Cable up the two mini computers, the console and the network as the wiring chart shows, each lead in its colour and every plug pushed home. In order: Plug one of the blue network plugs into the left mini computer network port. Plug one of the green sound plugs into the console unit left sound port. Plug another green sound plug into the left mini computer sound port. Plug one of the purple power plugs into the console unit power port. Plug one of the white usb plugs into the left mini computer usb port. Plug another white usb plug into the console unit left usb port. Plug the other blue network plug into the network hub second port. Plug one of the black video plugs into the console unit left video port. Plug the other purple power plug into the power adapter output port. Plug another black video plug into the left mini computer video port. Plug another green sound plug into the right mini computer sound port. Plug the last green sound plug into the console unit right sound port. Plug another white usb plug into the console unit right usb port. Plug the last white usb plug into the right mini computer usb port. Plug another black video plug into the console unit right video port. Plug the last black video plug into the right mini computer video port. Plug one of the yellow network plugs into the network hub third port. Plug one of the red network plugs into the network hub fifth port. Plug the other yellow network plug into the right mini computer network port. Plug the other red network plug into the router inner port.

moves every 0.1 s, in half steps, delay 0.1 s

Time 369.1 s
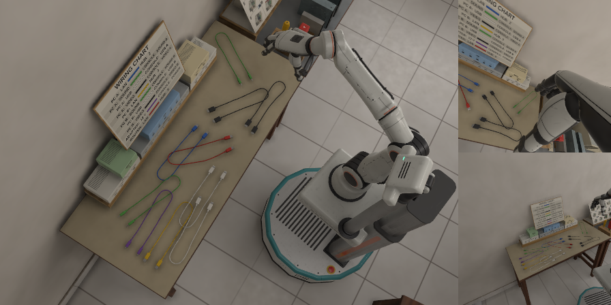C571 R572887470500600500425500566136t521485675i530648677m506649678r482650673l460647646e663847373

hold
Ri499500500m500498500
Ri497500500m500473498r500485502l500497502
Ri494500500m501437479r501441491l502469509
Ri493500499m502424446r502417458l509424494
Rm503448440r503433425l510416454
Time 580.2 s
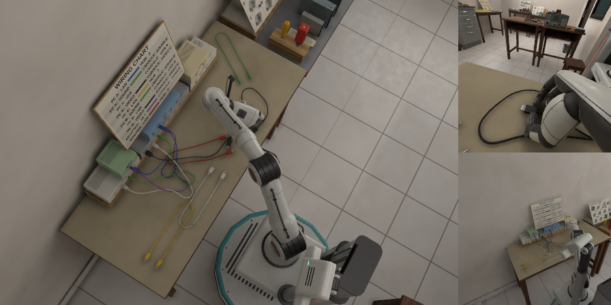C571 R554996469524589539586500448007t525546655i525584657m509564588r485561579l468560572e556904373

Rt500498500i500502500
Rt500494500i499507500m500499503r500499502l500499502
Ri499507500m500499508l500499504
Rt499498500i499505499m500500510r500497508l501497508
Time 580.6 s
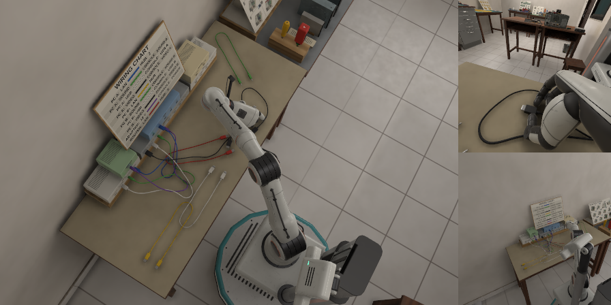C571 R554996469524589539586500448013t525542655i525589657m509563590r485561580l468559573e556904373

Ri499503499m500500509r500498505l501498505
Rt500501500i500501500m500499508r500498509l502497505
Rm500499506r500499507l502498504
Ri500499500m500500503r500499506
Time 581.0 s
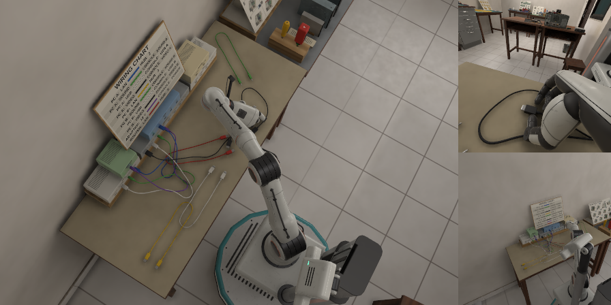C571 R554996469524589539586500448016t524541655i524593656m509562603r486558589l469555580e556904373

Rm500500502l501500502
Rl500501502
Rr500500501
hold
R500494497
R497472489500498500500
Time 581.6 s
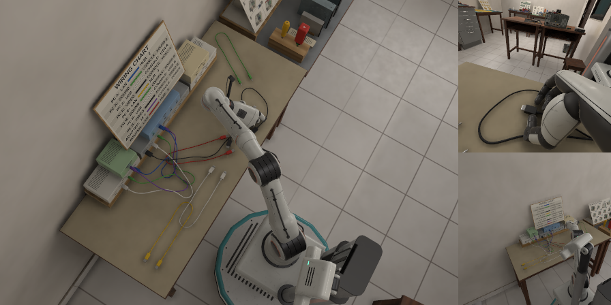C571 R554996469524589539586500448015t524541655i524593656m509562605r486557594l469555584e556904373

R489448476499494501500
R476440453499488501500
R462448429499482499500
R451468412499478499500
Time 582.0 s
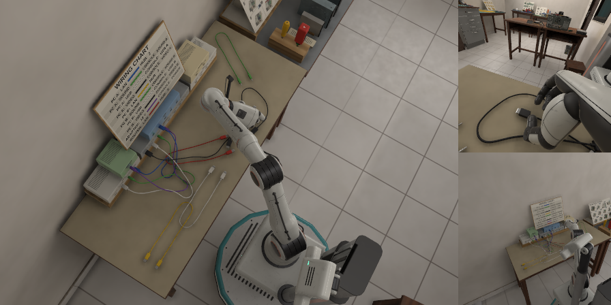C571 R551987464521589540588500453015t525541655i524593656m509562605r486557594l469555584e558899367

R446488408500476500500t500501500i500498500
R448498410500476500500t500503499i501497499m500500499r500500499
R445500410499476499500t500501500i500499500m499500500r501500500
R445506413497478500500t500504499i500496499m500500499r500500498l501500499
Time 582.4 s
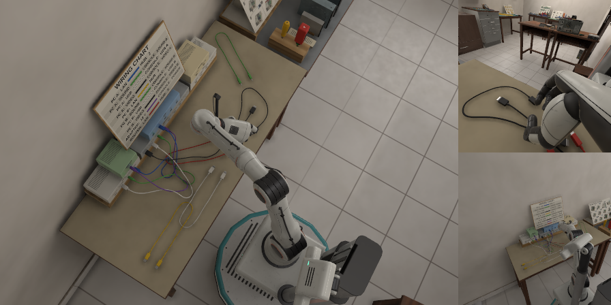C571 R539983445514589544595500470013t525542654i525591656m509562605r486557594l469555584e560889350

R446512420497482500500t500499500i500500501m500500501r500500501l501500500
R457516435499488501500r500500501
R466518452499492501500t500498501r500500501l500500501
R482512475
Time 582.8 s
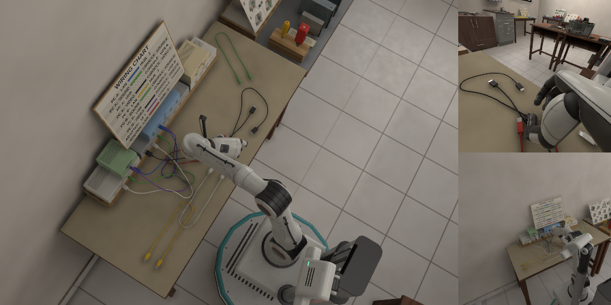C571 R528985428508589546599500484012t525543654i525591657m509561605r486557594l470555584e560885340

hold
hold
hold
hold
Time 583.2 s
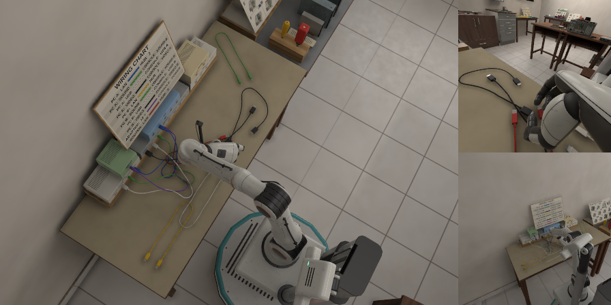C571 R525987425507589545599500485013t525542655i525591657m509561606r486557594l470555585e560885340

hold
hold
R501500501
hold
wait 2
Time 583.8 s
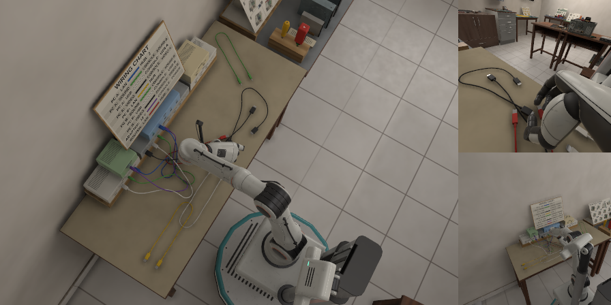C571 R525987425507589545599500485013t525542655i525591657m509561606r486557594l470555585e560886340

R512508511
R521518525500502500500
R523530525500504500500
R520534516
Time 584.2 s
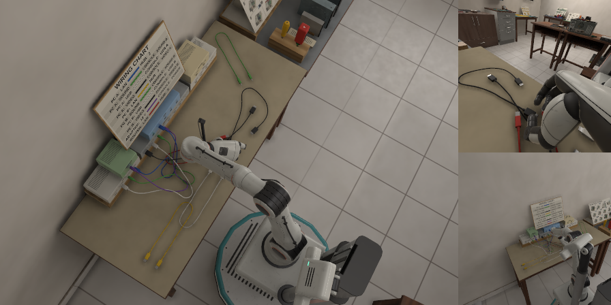C571 R528990429507589545599500484013t525542655i525591657m509561606r486557594l470555585e559886341

R520530505
R520518497
R513508495
R507502498
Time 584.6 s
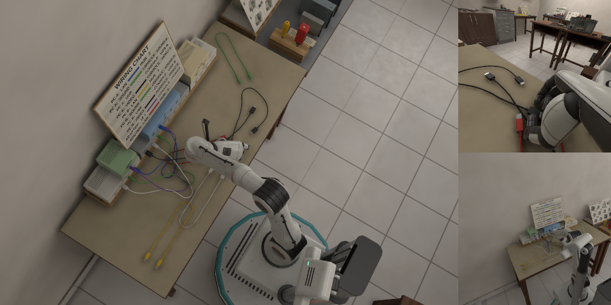C571 R532996430508589545599500483013t525542655i525591657m509561606r486557594l470555585e559887343

Ri499501500
Rt499500500
Rt499504500i500497500
Rt500506500i501495500
R501502499
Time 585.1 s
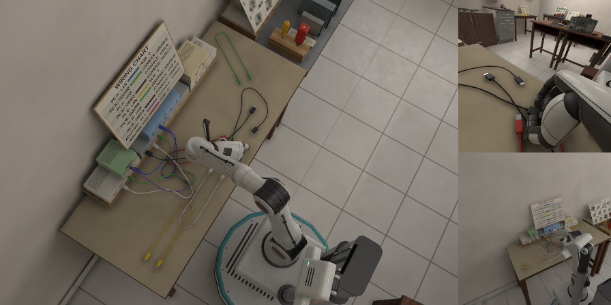C571 R532996430508589545599500483011t524543655i525590657m509561606r486557594l470555585e559887343

Ri501495500
Ri500495500
Rt499497500i499500500
Rt499502498i500496498m500500498r500500498l500500499
Rt500506497i501493497m500499495r500500496l501500496
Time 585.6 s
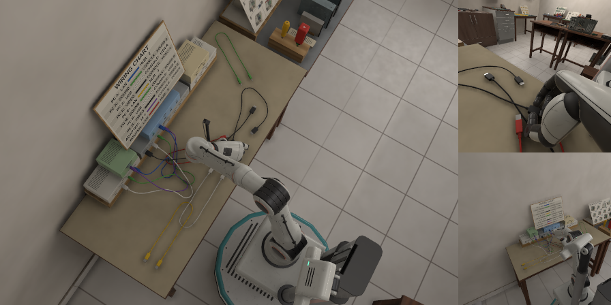C571 R532996430508589545599500483006t525546655i525585657m509561606r486557594l470555585e559887343

Rt501509497i502491496r500500496l501501496
Rt500507498i501493497m500500495r500500496l501501496
Rt500505499i501496499m500500495r500500496l501501496
Rt500503499i500497499m500500495r500500496
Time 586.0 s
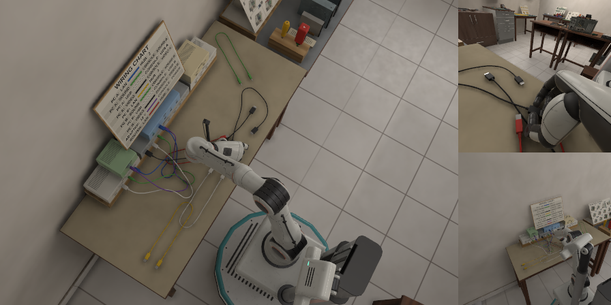C571 R532996430508589545599500483004t525547654i526583656m509561600r486557589l470556580e559887343

Rt500504499i501496498m500500496r500501496l500501497
Rt500505498i501495497m500500496r500501496l500501497
Rt500506498i501494497m500500496r500501496l500501497
Rt500507498i501493497m500501497r499501497l500501497
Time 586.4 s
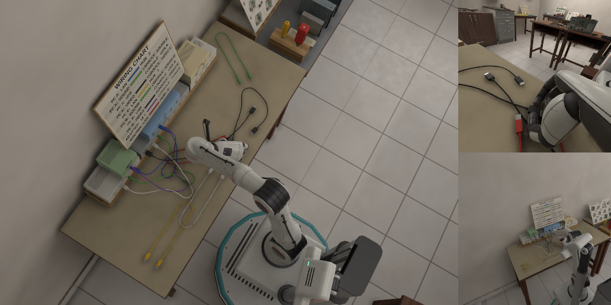C571 R532996430508589545599500483004t525547654i526583656m509561594r486558584l470557576e559887343

Rt500504499i500496499m500501497r499501497
R501496501t500506498i501494498m500502498r499502498l500501499
R504478504t501510496i502490495m500502499
R506460508r500502499
